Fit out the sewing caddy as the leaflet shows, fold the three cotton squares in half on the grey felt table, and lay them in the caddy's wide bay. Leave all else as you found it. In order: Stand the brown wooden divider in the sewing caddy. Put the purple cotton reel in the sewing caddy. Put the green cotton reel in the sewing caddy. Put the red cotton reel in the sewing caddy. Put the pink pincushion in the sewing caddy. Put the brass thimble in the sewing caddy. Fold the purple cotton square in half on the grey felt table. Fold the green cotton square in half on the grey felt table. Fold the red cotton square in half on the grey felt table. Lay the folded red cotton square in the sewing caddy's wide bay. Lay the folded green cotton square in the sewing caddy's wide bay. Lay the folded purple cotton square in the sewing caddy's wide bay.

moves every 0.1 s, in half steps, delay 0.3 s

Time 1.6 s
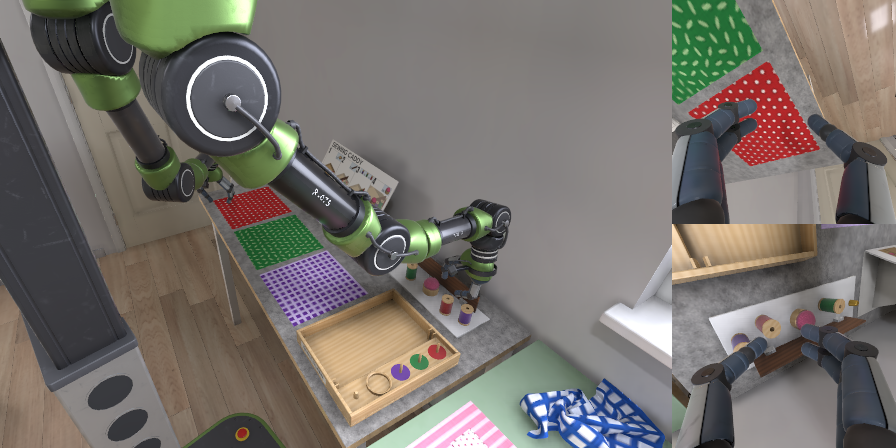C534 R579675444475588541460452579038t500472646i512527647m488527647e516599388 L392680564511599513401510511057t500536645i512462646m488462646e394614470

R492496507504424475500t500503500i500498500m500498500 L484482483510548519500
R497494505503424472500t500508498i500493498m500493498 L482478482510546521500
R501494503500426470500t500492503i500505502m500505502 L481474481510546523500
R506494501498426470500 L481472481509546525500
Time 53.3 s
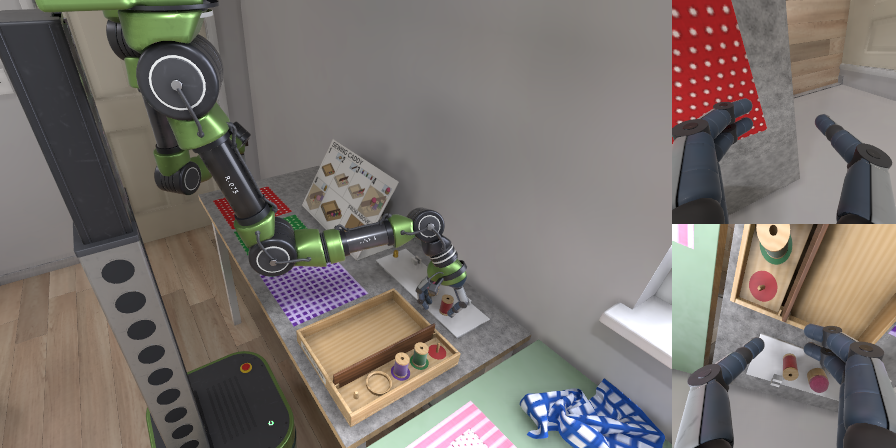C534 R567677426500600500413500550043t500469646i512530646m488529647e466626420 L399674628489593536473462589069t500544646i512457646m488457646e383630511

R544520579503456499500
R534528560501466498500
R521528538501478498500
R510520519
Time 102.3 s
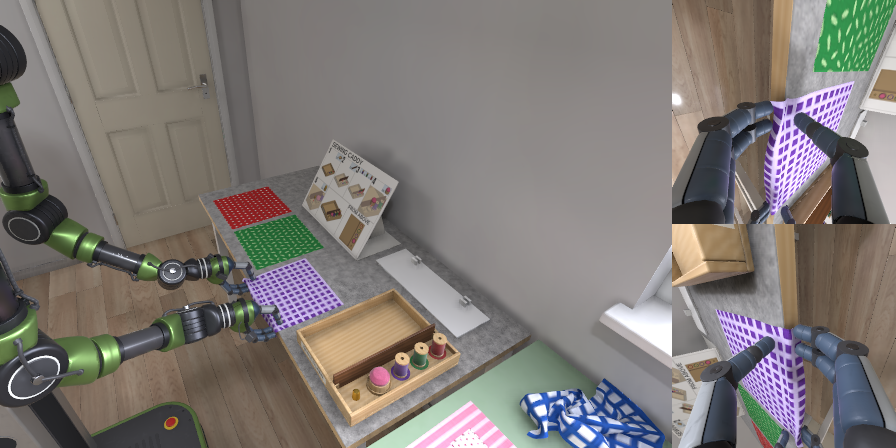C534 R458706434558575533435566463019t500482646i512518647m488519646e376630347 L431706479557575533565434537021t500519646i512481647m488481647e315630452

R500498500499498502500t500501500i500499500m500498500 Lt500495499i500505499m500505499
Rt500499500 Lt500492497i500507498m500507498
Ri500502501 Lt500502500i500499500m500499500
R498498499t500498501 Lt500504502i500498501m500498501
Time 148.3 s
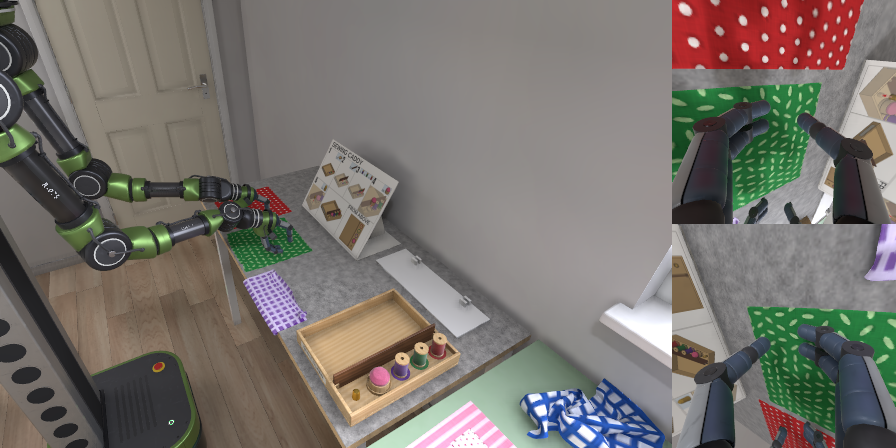C534 R454696515542588524424548456030t500476645i512523647m488524647e361636431 L429696557542588524576452543030t500524646i512477647m488476647e311636516

R398510436498500504500 L395510446498500504500
R426532452497500505500 L422532459
R455550470497500505500 L452550475495500504500
R474556484497500505500 L473556486495500504500
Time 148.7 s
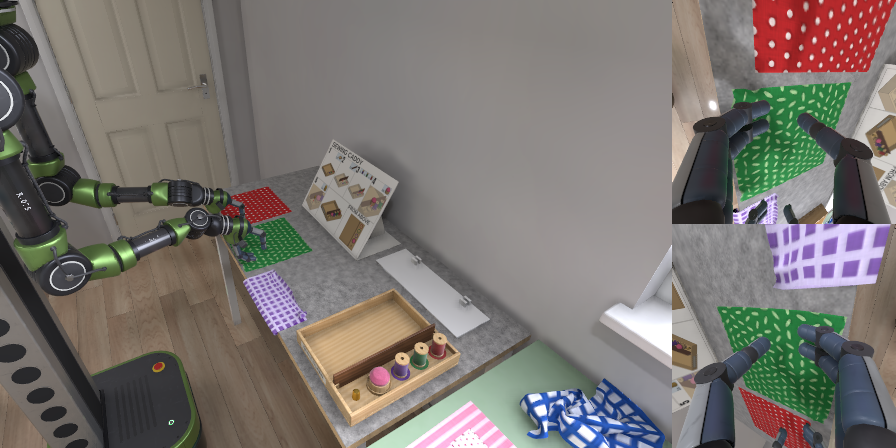C534 R434694502541588524424547456030t500476645i512523647m488524647e346638413 L408694546541588524576452544030t500524646i512477647m488476647e288638510

R488542492 L488542494
R493524496 L494522495498500504500
L497508496
hold
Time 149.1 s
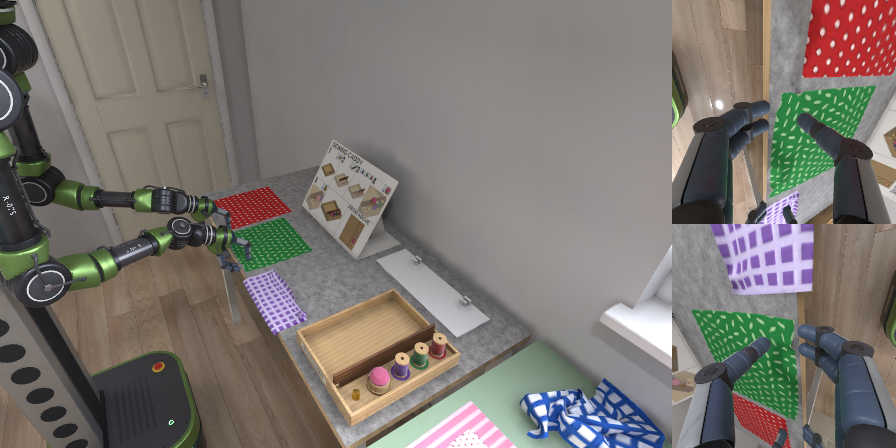C534 R424700496539589523422545456030t500476645i512523647m488524647e341637406 L398700541539589523577455544030t500524646i512477647m488476647e280637509

hold
hold
hold
hold
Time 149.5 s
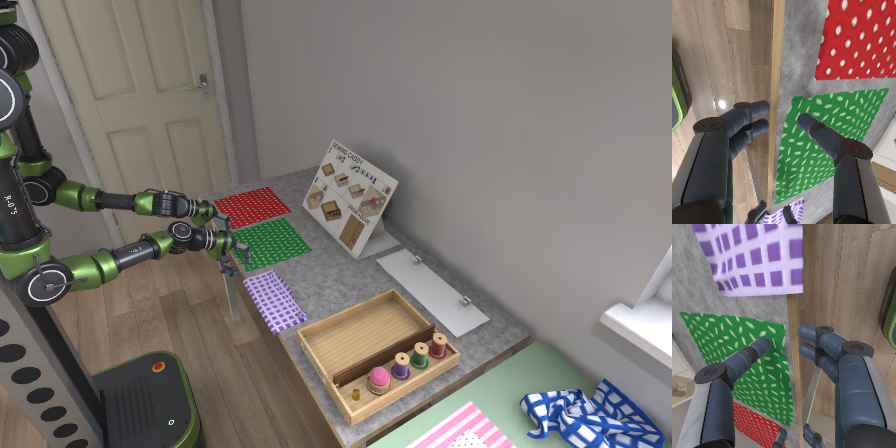C534 R423703495538590522422544456030t500476645i512523647m488524647e342637407 L397703540538590522578456545030t500524646i512477647m488476647e280637510

R501498498
L500498500
hold
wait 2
R507500504494500508500t500498500i500502500m500501500 L508500506494498512500t500504500i500497500m500497500
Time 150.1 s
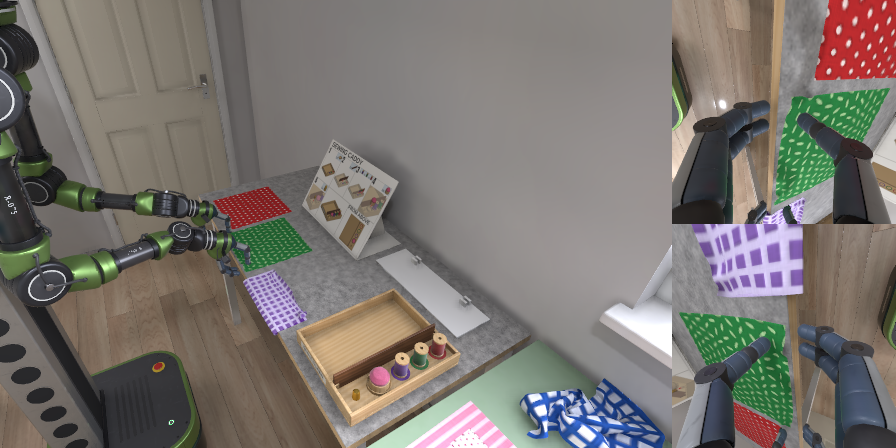C534 R423703495538590522422544455030t500476645i512523647m488524647e342637407 L397703540538590522578457545030t500524646i512477647m488476647e280637510

R514502507490498515500 L519502512488498523500t500506500i500495500m500495500
R514504507490498515500 L520504510486500522500
R508510506 L513510505
R502514501 L503514499496502507500
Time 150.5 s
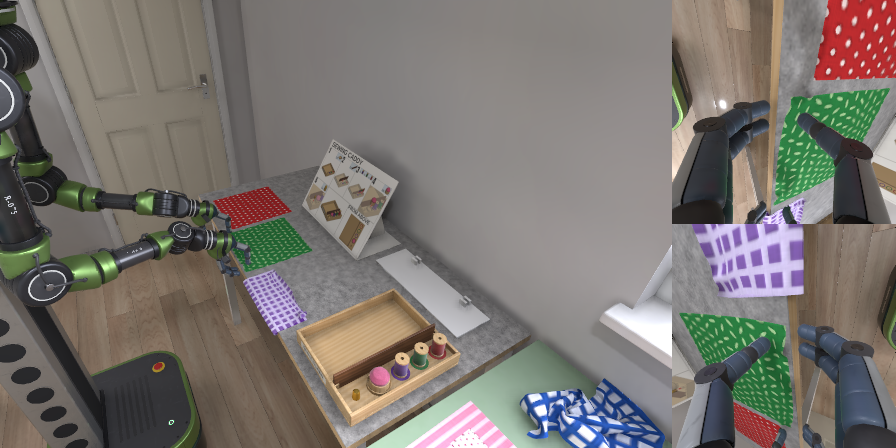C534 R424703495537590522422543455031t500476645i512523647m488524647e342637407 L398703541537591521579458545031t500524646i512476647m488476647e281637510

R498516499499500502500 L498516499
R496516498 L496516498
R498516499 L498516499
hold
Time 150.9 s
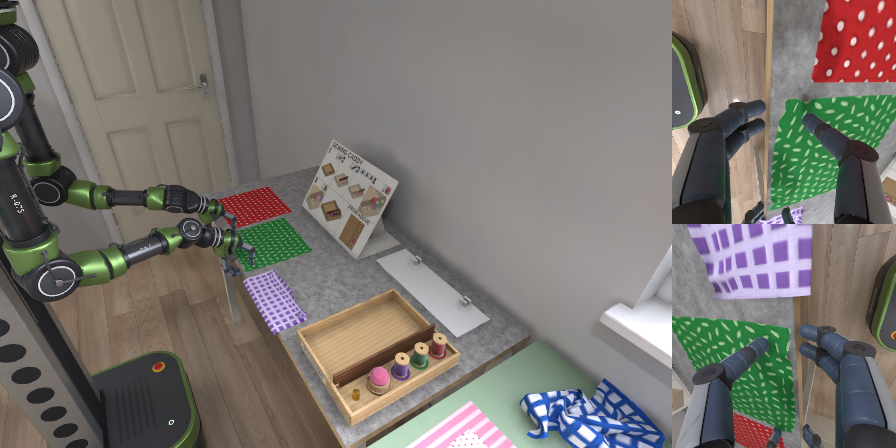C534 R426705496531593518419536453033t500474645i512525647m488524647e344638411 L400705542527595516582468547041t500530646i512472647m488472647e288638510

R498506499t500501500i500498500m500498500 Lt500499500i500501500m500501500
R496504498501500498500m500499499 L496508498501500498500t500496499i500504499m500504499
R495506497502500496500t500503500i500497499m500498499 L495508497502500496500t500497500i500504500m500504500
R495504497503500495500i500497499m500497499 L491506495503500495500t500494499i500504499m500504499
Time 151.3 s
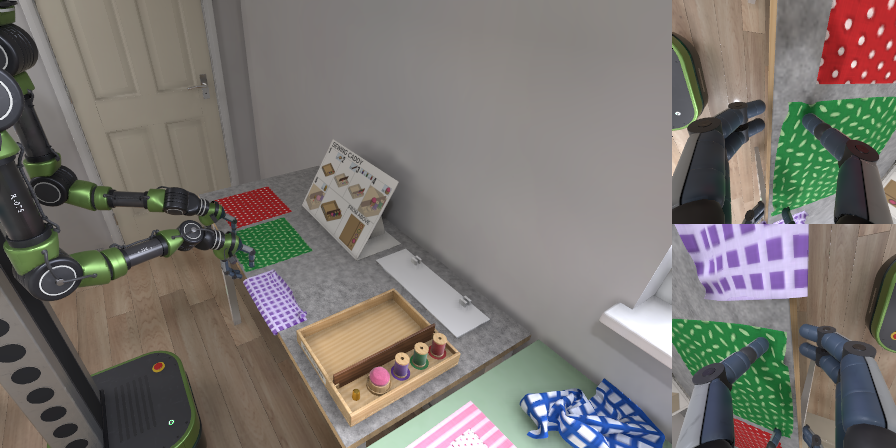C534 R425707496531593518419536453033t500475645i512525647m488524647e345638411 L400707542527595516582468547040t500529646i512472647m488471647e288638510

R493504496504500493500t500508498i500494498m500494499 L489506494503500495500t500501500i500503500m500503500
R491504495504500493500t500513495i500491497m500490497 L488506494504500493500t500494499i500504499m500504499
R489504494504500493500t500514495i500491497m500490497 L488506494505500491500t500486496i500508498m500508498
R490504493505500491500t500516495i500490497m500489497 L488504494507500490500t500498500i500501500m500501500
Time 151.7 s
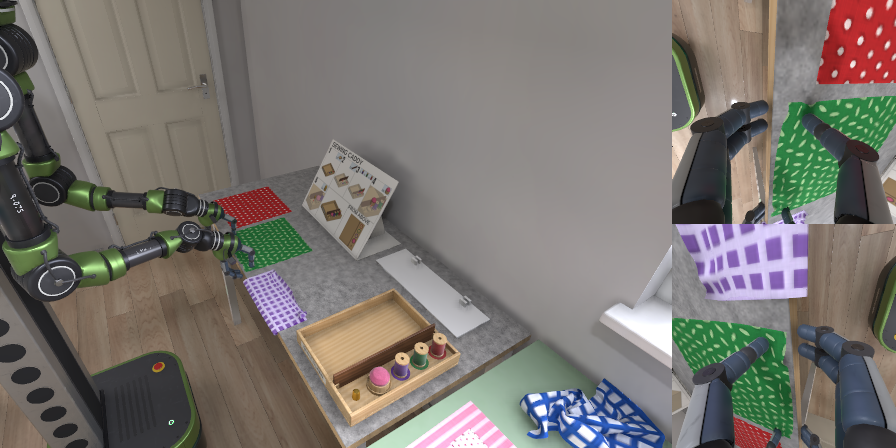C534 R425707496533593519420538453031t500474646i512522646m488522646e344638411 L400707542530594517581466547036t500529645i512475646m488475646e287638510

R492504494505500491500t500508498i500495499m500494499 L488504494507500490500t500492498i500505499m500505499
R492506494506500489500t500502501i500499501m500499501 L488504494508500488500t500503501i500500501m500500501
R492506494507500490500t500498502i500502502m500501501 L489504494507500486500t500495499i500502500m500502500
R492506494508500488500 L489504494508500484500t500487496i500507498m500508498
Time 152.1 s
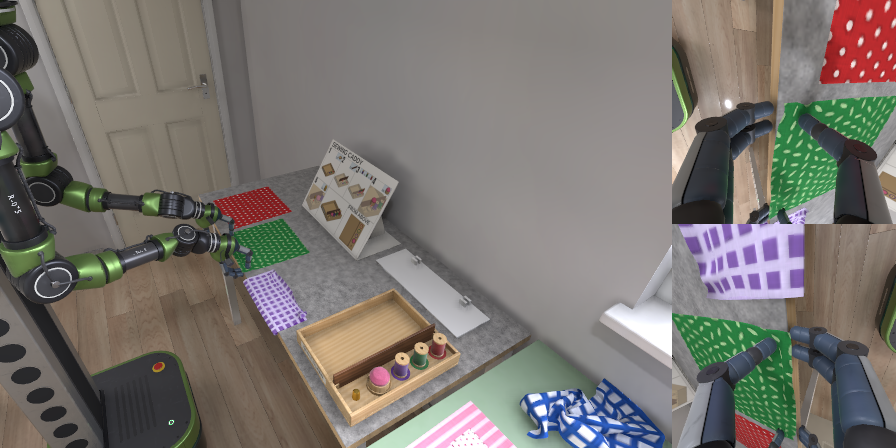C534 R424707496537591521422543454012t500485642i512514644m488514644e343637409 L399707541534592520580460546026t500524644i512481645m488481645e284637510

R494506495508500488500t500500501i500500501m500500501 L490502493509500482500t500497501i500502501m500502501
Rt500502500i500498500m500499500 Lt500500501i500499501m500499501
R495502497504500493500i500498500 L494500495505500491500t500493498i500505499m500504499
R492494494506500488500t500504499i500498499m500498499 L494492495509500487500t500482493i500513495m500513495
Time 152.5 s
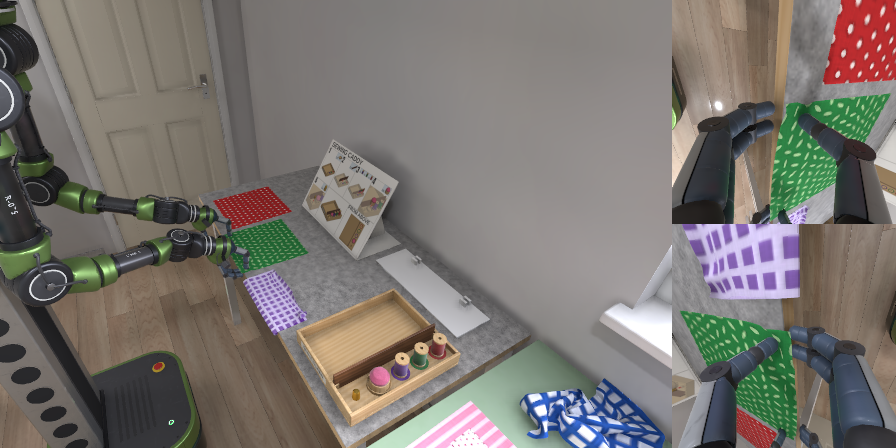C534 R424707495542587525425549456012t500485643i512514645m488513645e342637407 L398708541541588524576453544022t500523644i512483645m488483645e281637510

R488486492510500480500t500497502i500502501m500502501 L490484493512500481500t500476489i500519492m500519492
R488484494t500504499i500497499m500497499 L488482492512502481500t500504503i500497502m500497502
R490486497508500488500t500510496i500491497m500491497 Lt500509506
Rt500514494i500488496m500488496 Lt500502503i500499502m500498502
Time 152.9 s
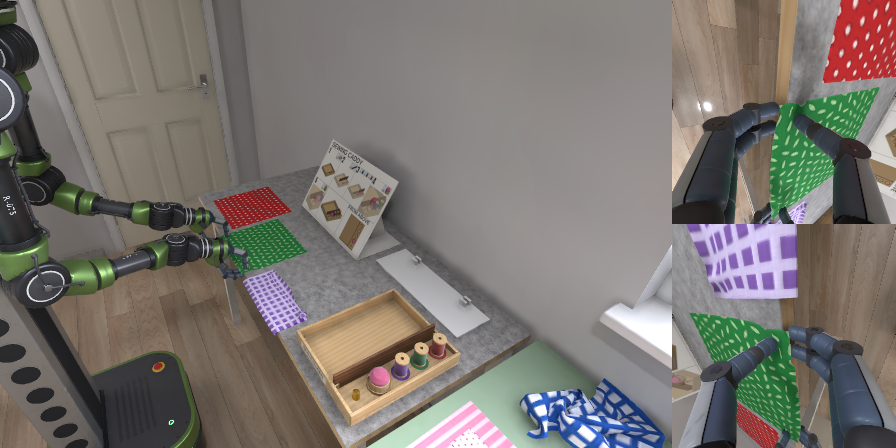C534 R423707495547584527427554458010t500485644i512512645m488512645e341637405 L397708540547584528573446542009t500515642i512489644m488489644e279637510

Rt500497502i500503502m500503502 Lt500488495i500510497m500510497
R500498500t500498502i500502501m500502501 Lt500501501i500497501m500498501
Rt500501501i500500501m500500501 Lt500505503
Rt500495503i500506502m500505502 Lt500508504i500491503m500492503
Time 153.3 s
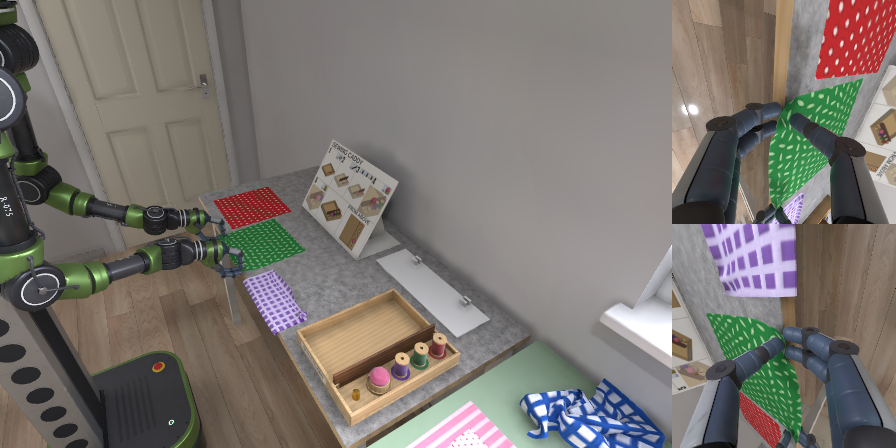C534 R422705494553579531432561460000t500493641i512506643m488506643e340637403 L396705539553579531568438539009t500515644i512489645m488488645e276636510

Rt500494503i500506502m500506502 Li500496501
hold
hold
hold
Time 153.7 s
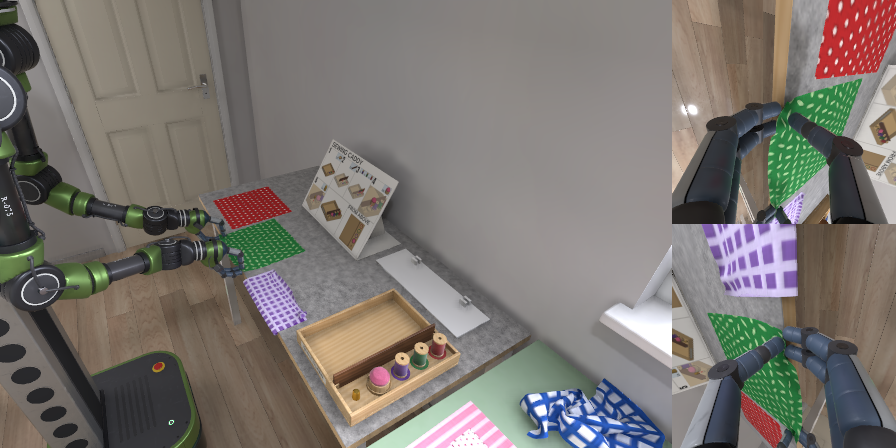C534 R422705494553579531432562461000t500491643i512508645m488508645e340637403 L396705539553579531568438539009t500514645i512487646m488488646e276636510

R506500501492500512500t500496500i500504500m500504500 L504498505492498512500t500503500i500497500m500496500
R511498506486500522500t500498500i500502500m500502500 L512498508486498522500t500502500i500498500m500498500
R514496507483500529500t500494500i500506500m500506500 L516496508481498528500t500506500i500494500m500494500
R512496511483498529500 L517494507483500529500
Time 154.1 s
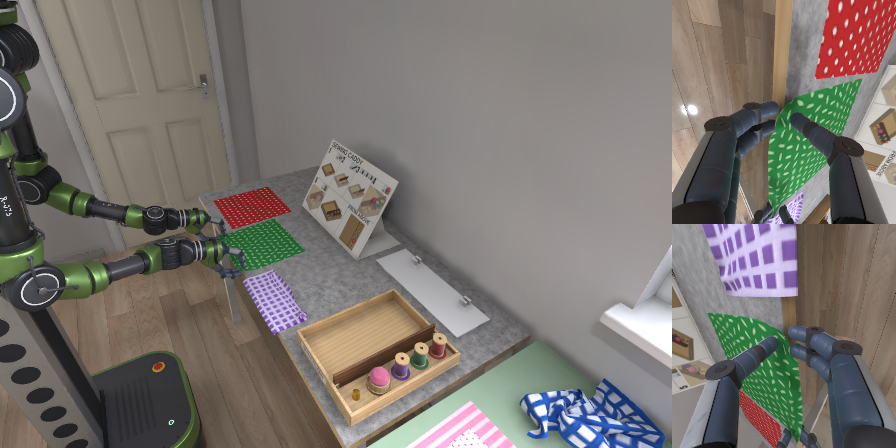C534 R422705494553579531432562461011t500485646i512513646m488514646e340637403 L396705539553579531568438539012t500515645i512486646m488487647e276636510

R509496509486498522500 L512496504486502522500
R503500506 L506500501
R499504502 L501506498
R498510499 L499512497
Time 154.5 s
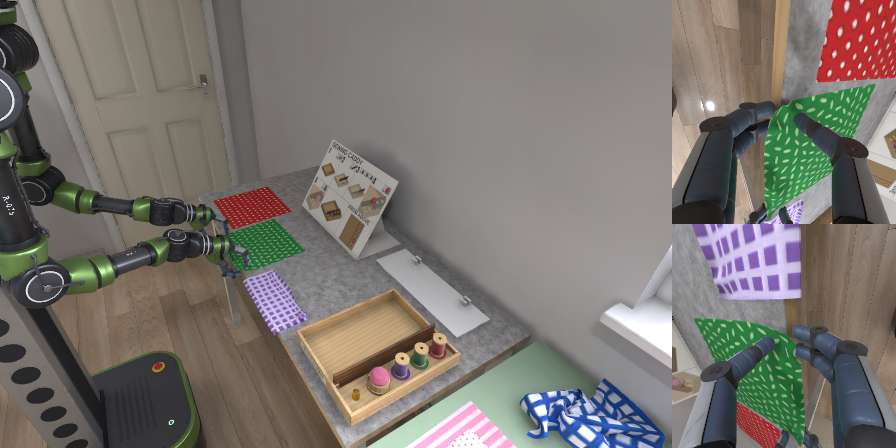C534 R424705495543587524424549457021t500480646i512518646m488518646e341637406 L397705541542587525575451544022t500520646i512481646m488482647e280637510

R496514498 L498514499499500502500
R498514499 L498514499
R498510499
Rt500502500i500498500m500498500 Lt500499500i500501500m500502500
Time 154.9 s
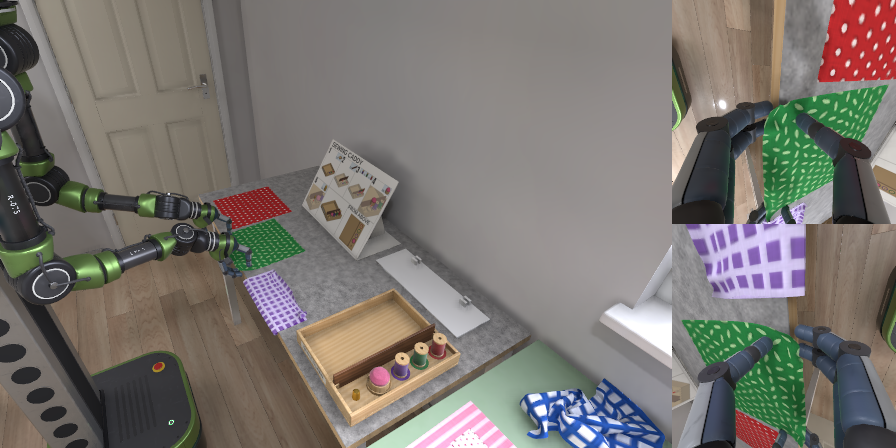C534 R424706496537590521422543454024t500479646i512520647m488520647e343637408 L398706541537590522578457545025t500522646i512480646m488480647e282637510

R497506496501500498500t500503499 L496506498502500496500t500497499m500502499
R496506495505500494500t500501500i500499500m500499500 L495506497504500493500t500492498i500505499m500506498
R492508494508500488500t500504499i500498499m500498499 L491508495506500488500t500486495i500510497m500510497
R490506493510500485500t500499500i500499500m500499500 L489506494510500485500t500479491i500515494m500515494
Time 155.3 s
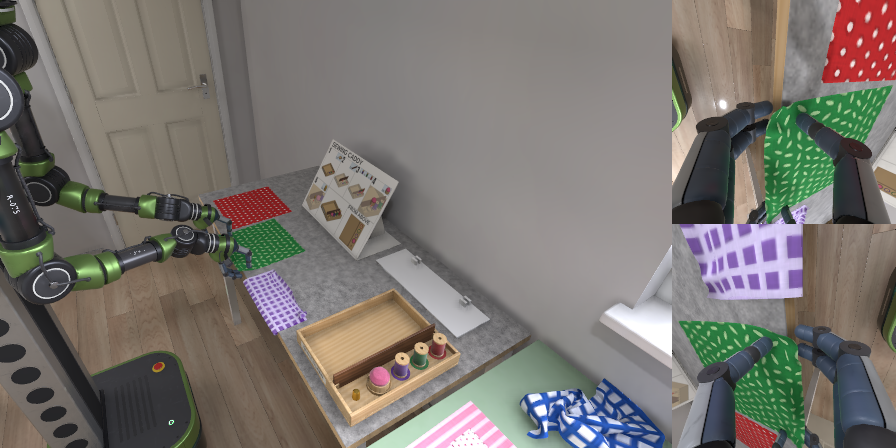C534 R424707496538590521422543454024t500479646i512520647m488520647e343637409 L398707541537590522578457545025t500522645i512480646m488480647e283637510

R489506494507500486500t500505498i500497499m500497499 L488506492509500487500t500479491i500514495m500514495
Rt500512496i500492498m500492498 Lt500487495i500507498m500508497
R491494495506500489500t500519493i500487496m500487496 L491500495506500489500t500495500i500502501m500503500
R490486493511500483500t500519492i500487495m500487495 L489492494509500482500t500501502i500498501m500499501
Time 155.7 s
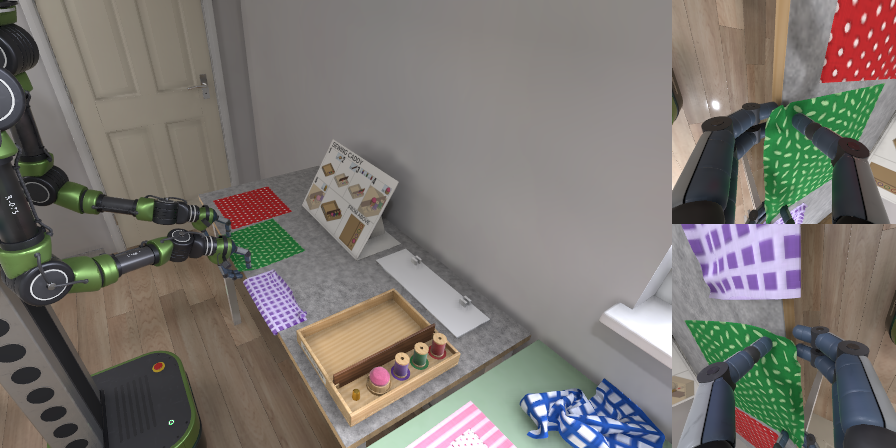C534 R424708495542587525425549456023t500478646i512518646m488518646e342637407 L398707541542587525575451544010t500515643i512488644m488488644e281637510

R490484493512500481500t500511496i500493498m500493498 L488488494509500482500t500504503i500495502m500496502
R491486495t500502501i500499501m500499501 Lt500503503i500497502m500498502
Rt500501501i500499500m500498500 L496490495504502493500t500501501i500499501m500499501
Rt500503500i500497500m500497500 Lt500499500i500501500m500502500
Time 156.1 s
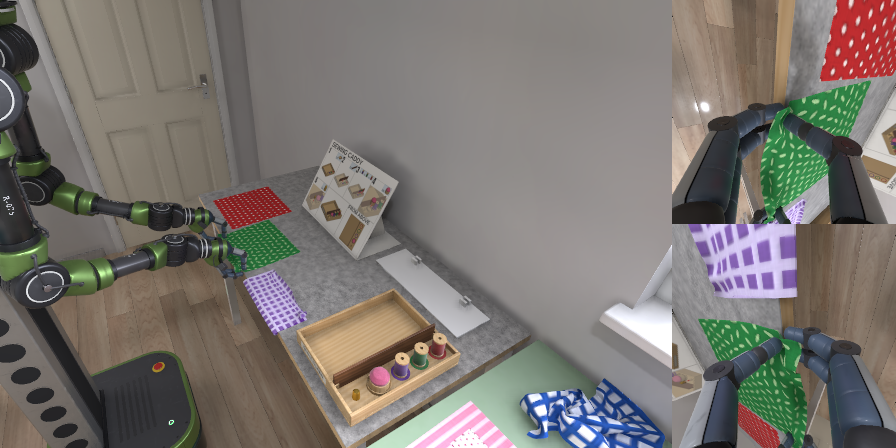C534 R423707495548583528428555458000t500492640i512507643m488507643e341637405 L397707540548583528572444542000t500508641i512492644m488492643e278637510

Lt500504502i500497501m500496501
Rt500499501i500499500m500499500
Rt500498502i500501501m500501501
Rt500497502 Lt500502501i500499501m500498501
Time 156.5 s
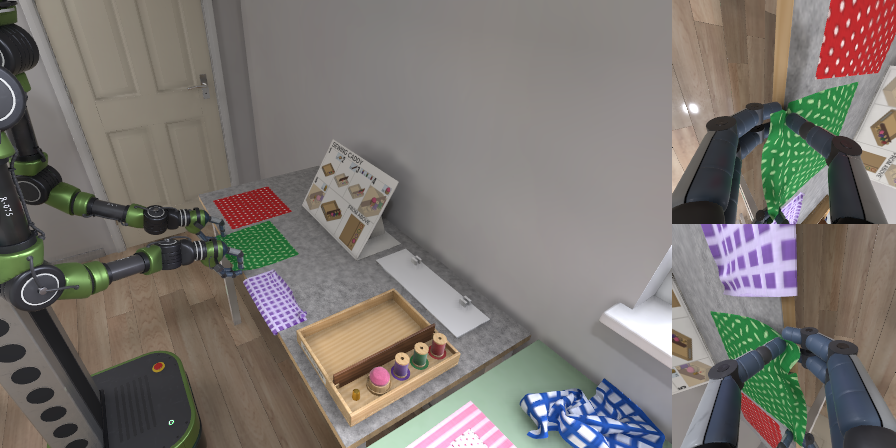C534 R422705494553579531432561460000t500494641i512507644m488507644e340637403 L396705539553579531568439540003t500510643i512489645m488490645e276636510

Rt500497502i500502501m500502501
hold
Rt500498501i500502501m500502501
Rt500498501
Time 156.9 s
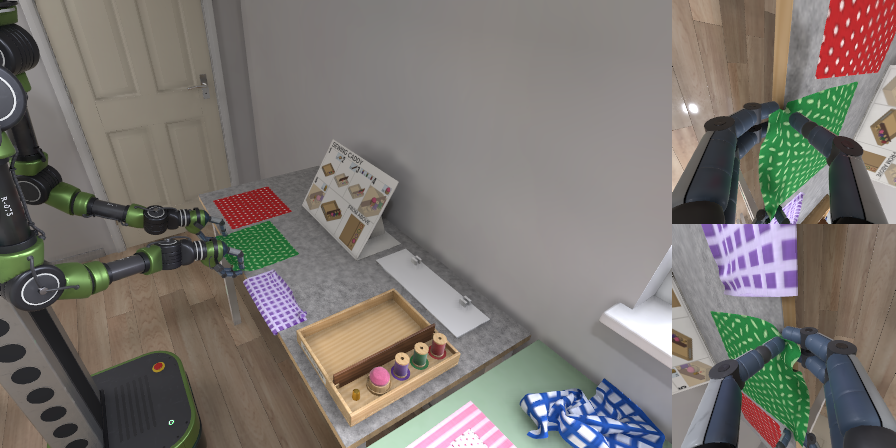C534 R422705494553579531432561460000t500492643i512507645m488507645e340637403 L396705539553579530568439540011t500514645i512486646m488486646e276636510

Rt500498501
Rt500495501i500505501m500505501
hold
hold
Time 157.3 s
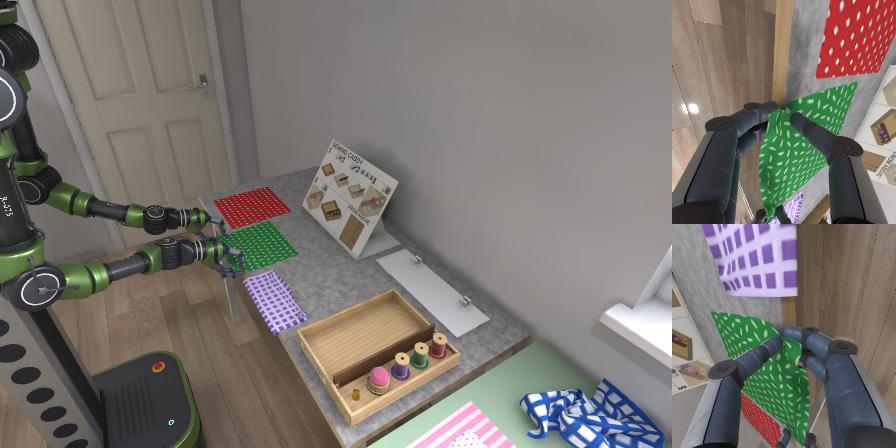C534 R422705494553579531432561460002t500489645i512509646m488509646e340637403 L396705539553579530569439540011t500515646i512486647m488486647e276636510

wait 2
Rt500505500i500495500m500495500 Lt500495500i500505500m500505500
hold
Rt500505500i500495500m500495500 Lt500495500i500505500m500505500
Rt500505500i500495500m500494500 Lt500495500i500505500m500505500
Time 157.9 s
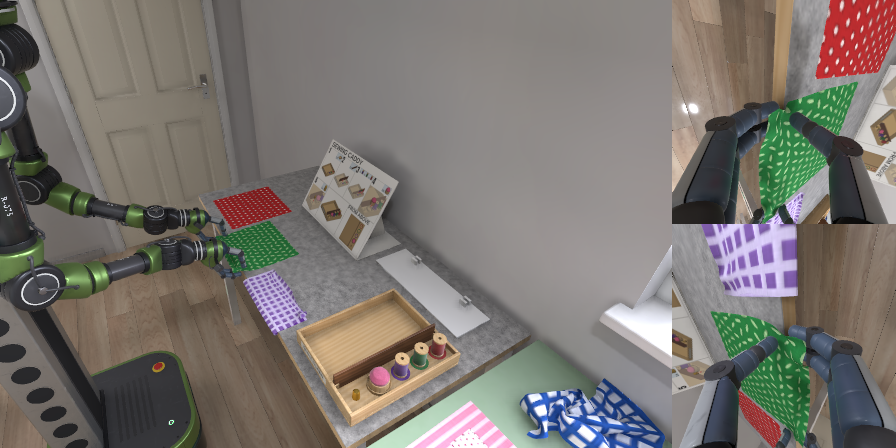C534 R422705494553579531432561460012t500485645i512513647m488514647e340637403 L396705539553579530569439540011t500515646i512486647m488486647e276636510

Rt500505500i500495500m500495500 Lt500495500i500505500m500505500
Rt500505500i500495500m500494500 Lt500495500i500505500m500505500
R495492497t500505500i500494500m500494500 L495492497t500495500i500506500m500505500
R488478492499500502500t500506499 L488478494499500502500t500495500i500506500m500506500
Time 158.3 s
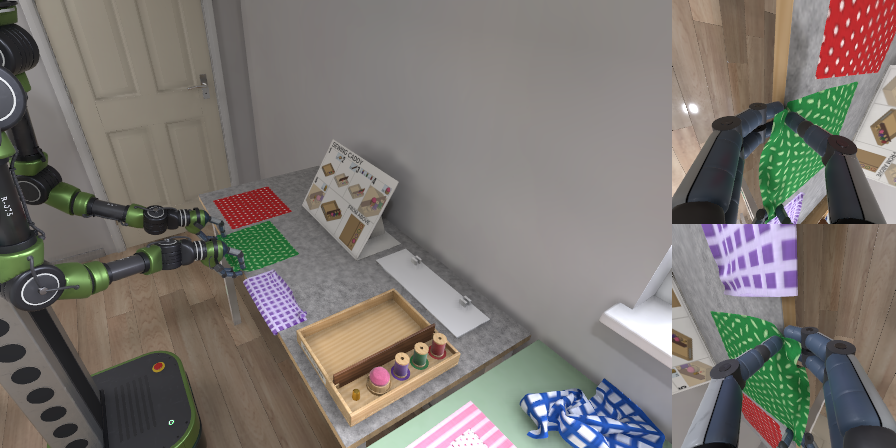C534 R422705494553579531432561460000t500491645i512508647m488508647e340637403 L396705539553579530569439540000t500509646i512492647m488491647e276636510

R480460487496500507500t500503499i500497499m500496499 L480462490496498507500t500497499i500503499m500503499
R475446483490500515500t500505498i500496498m500495498 L475448487492498516500t500495498i500504498m500504498
R470438480485500524500 L473438483487498525500t500494498i500505498m500505498
R465432480481500533500 L469432482481500533500
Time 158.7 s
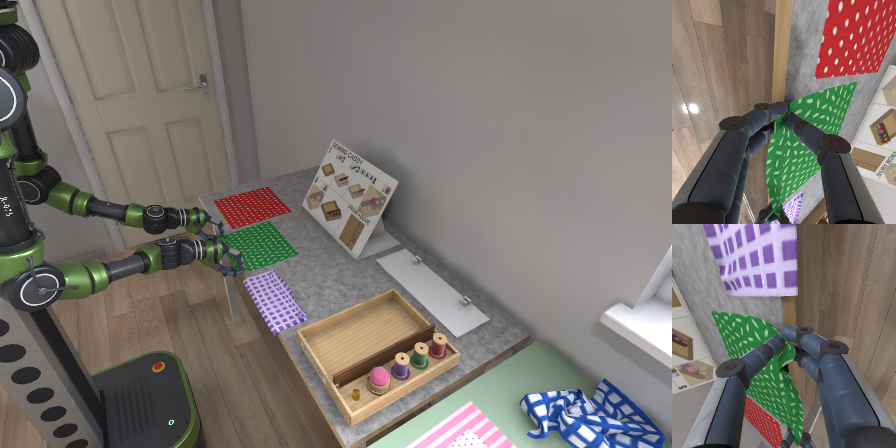C534 R422704494553579531431561460000t500493647i512505648m488505648e340636402 L395704539553579530569439540000t500506647i512495648m488494648e275636510

R461428480478500538500 L468426479478500538500
R456424480475498543500 L465424475473502543500m500505498
R455424479474498545500 L464424474472502544500
R458428481476496542500 L468430474474504541500
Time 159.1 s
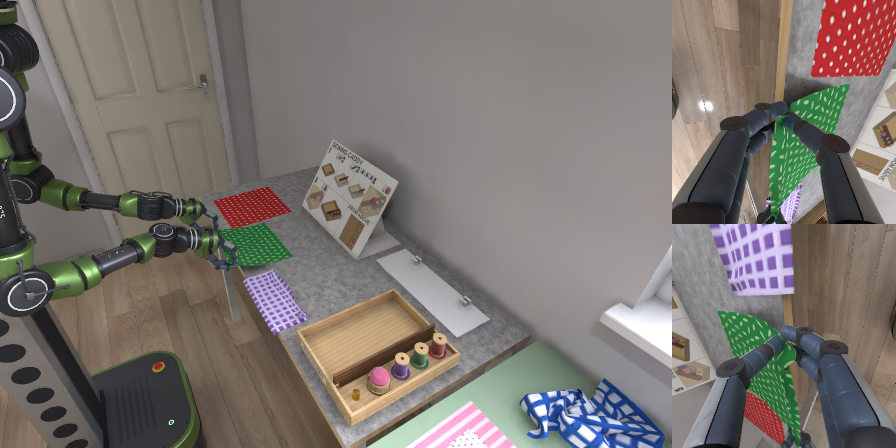C534 R417695491544586525425551457000t500493647i512505648m488505648e337635398 L391696537543586527574449544000t500506647i512495648m488494648e271635510

R464438483479496536500 L473440479479502536500
R475458487485498524500 L481458485487502525500
R489478494 L490478493492502516500
R512498508492500512500 L511494506494500511500
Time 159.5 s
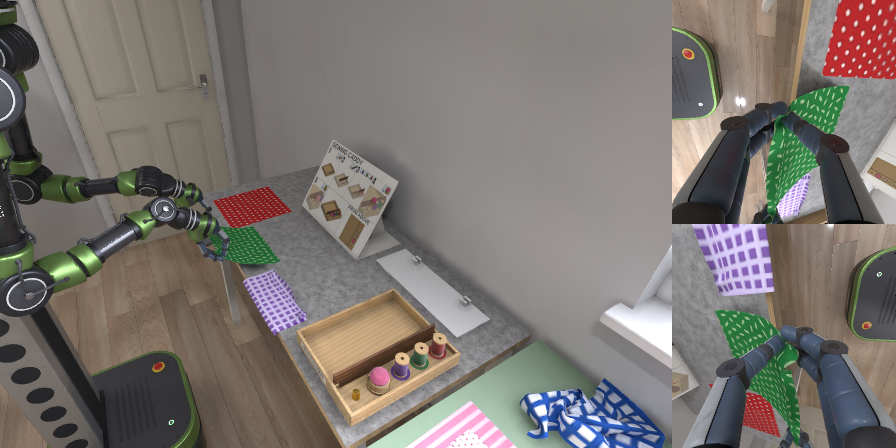C534 R411684487523596513416526453000t500493647i512505648m488505648e337636399 L385684534523596514583474550000t500506647i512495648m488495648e272635509

R535508520493500514500 L529506517492500512500
R550512530492500516500 L541512526491500513500
R554512530493500514500 L544514528490500515500
R540508523493500510500 L533510519
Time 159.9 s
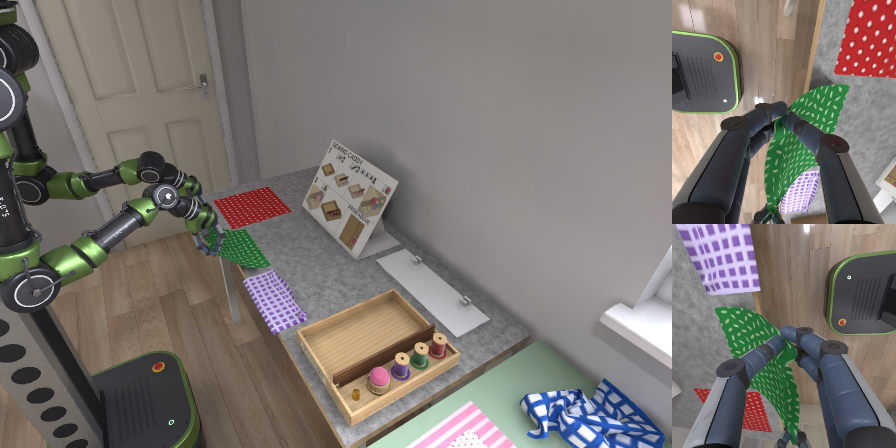C534 R408679486512599507414514450000t500493647i512505648m488505648e339636402 L383679532511599507586486550000t500506647i512495648m488495648e277636509

hold
hold
L498496499
hold
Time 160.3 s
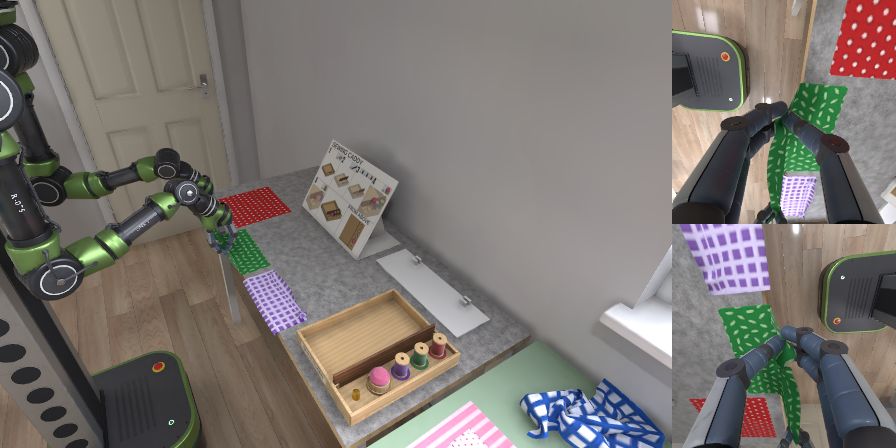C534 R416681491504600503414505450000t500493647i512505648m488505648e346638413 L390681536504600502586495550000t500506647i512495648m488495648e288638510

hold
hold
hold
hold
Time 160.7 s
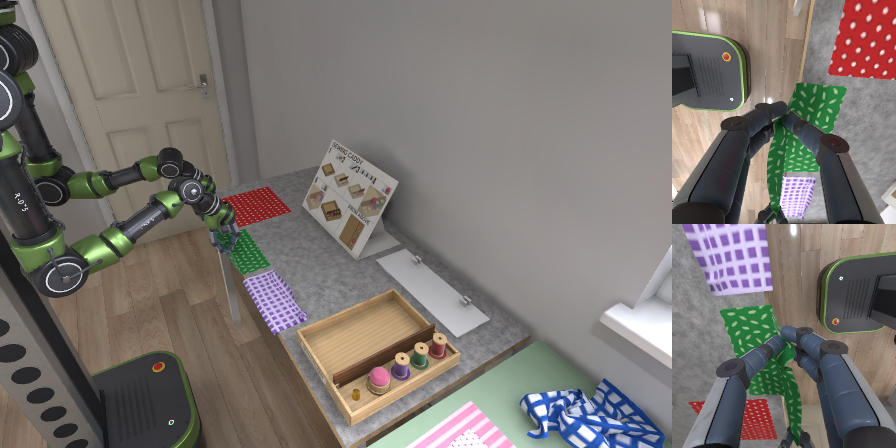C534 R416681491503600501414504450000t500493647i512505648m488505648e347638414 L390681536503600502586496550000t500506647i512495648m488495648e289638511

hold
hold
hold
hold
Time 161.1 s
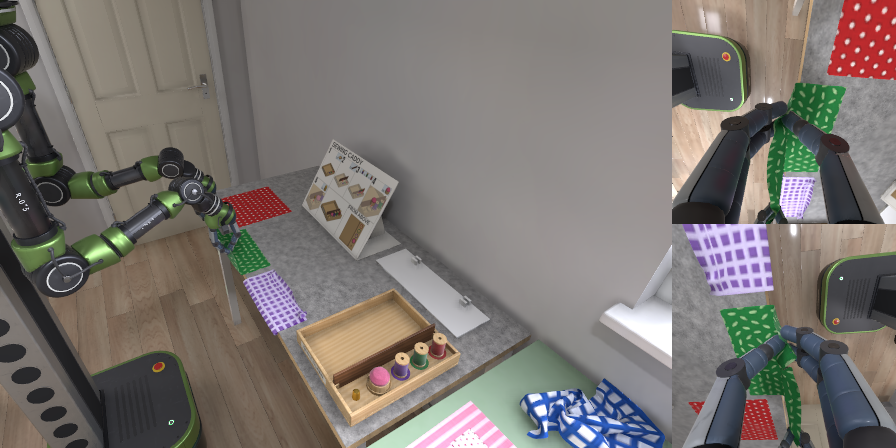C534 R417681491503600501414503450000t500493647i512505648m488505648e347638414 L391682536503600502586496550000t500506647i512495648m488495648e289638511

hold
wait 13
R514512507496500507500 L514512507496500507500
R531524518493500514500 L532524517492500516500
R554540530488500523500 L554540530487500525500
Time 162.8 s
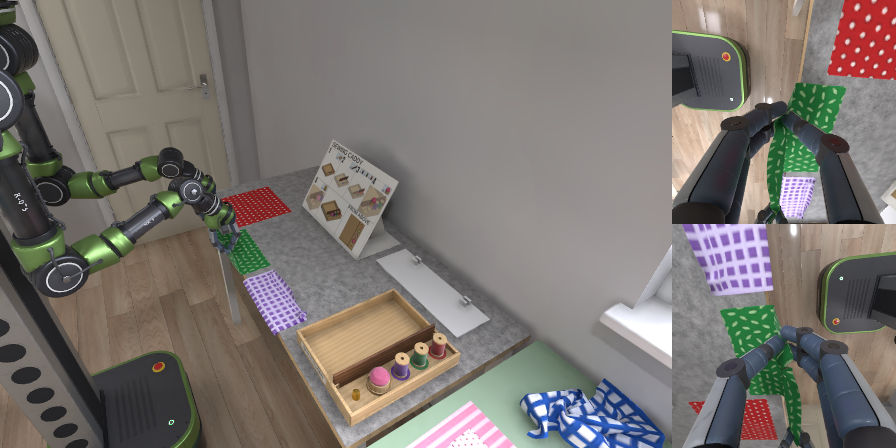C534 R417681491503600501414504450000t500493647i512505648m488505648e347638414 L390681536503600502586496550000t500506647i512495648m488495648e289638511

R568550538483500532500 L570550539482500531500
R572556540482500536500 L573556542479500536500
R568554538478500538500 L567556539478500538500
R559552533479500536500 L559554535478500538500
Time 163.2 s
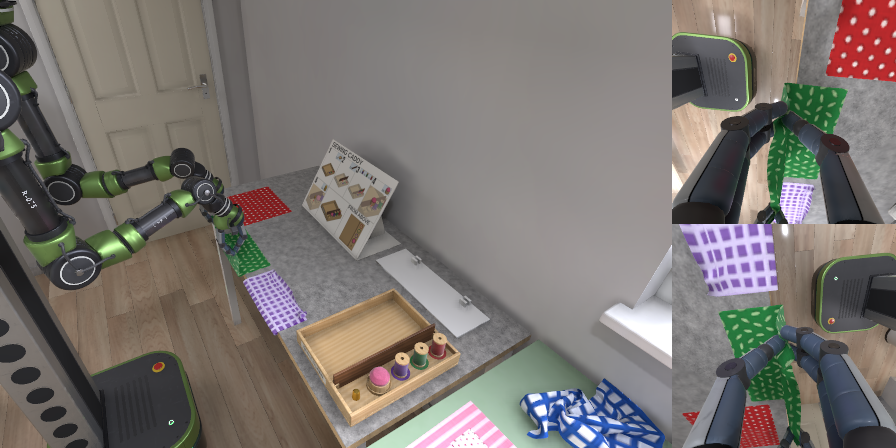C534 R422686494495600497414494450000t500493647i512505648m488505648e351638420 L396686539494600498586506550000t500506647i512495648m488495648e297638512

R552550529479500536500 L550550530479500536500
R543546525481500533500 L543546527481500533500
R535540520483500527500 L535540520483500527500
R524524515494500512500t500502498i500499498m500499498 L526524516492500512500t500498498i500501498m500502498
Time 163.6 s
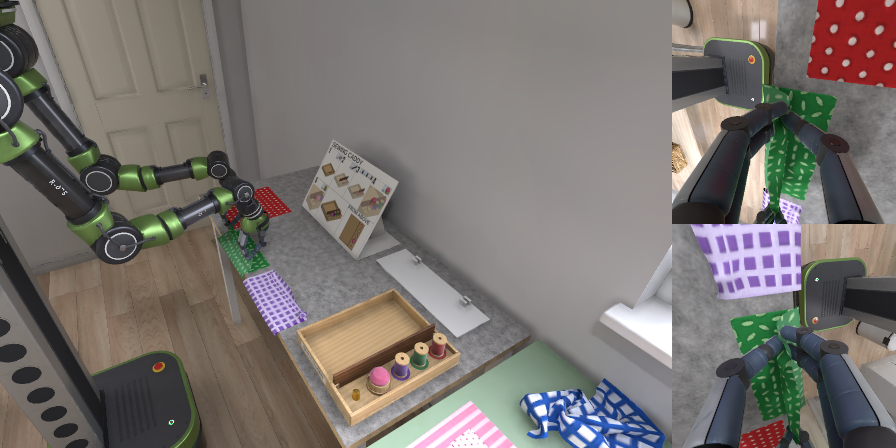C534 R432695500474595486417470452000t500493647i512505648m488505648e368633437 L406695545473595485582530548000t500506647i512495648m488495648e321633519

R516506508502500496500 L517506511502500496500
R511496506511500483500t500492499i500509499m500509499 L510494507509500482500t500508498i500492498m500492498
R507490504515500476500t500498499i500503499m500503499 L507492504515500476500t500501499i500499499m500499499
R507494504516500474500t500490500i500511500m500511500 L505494503517500473500t500509499i500490500m500491500
